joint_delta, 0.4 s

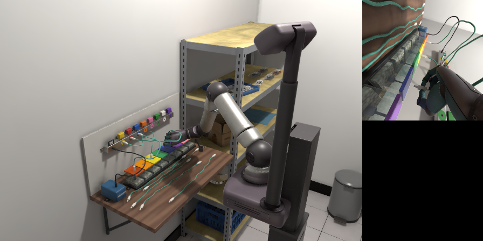R joints 24 59 -12 88 -76 -74 -35, 667 -152 984, 92 0 -39, 4 100 9, 1, tips 17 34 106, 20 55 108, 7 45 62, -10 43 56, -22 42 50. Torso joints 760. Base. Camera -328 1153 1854, 51 -76 -41, -83 -56 0

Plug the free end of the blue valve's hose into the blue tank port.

R502513501486497500517499t501509496i500491494m500500500r500500500l500500500
